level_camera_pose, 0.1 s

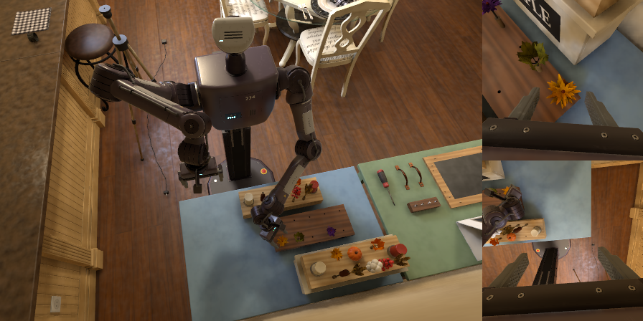R -153 910 391, 0 100 0, -98 0 -19, 110. L 147 1373 291, 48 82 -31, -55 1 -84, 72. Base. Camera 1486, -2 89 46, 100 3 0
R462727348500600500402500481110 L537843323548582469445501416072 B500500500

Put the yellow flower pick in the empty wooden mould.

L539847321548582469445500416072
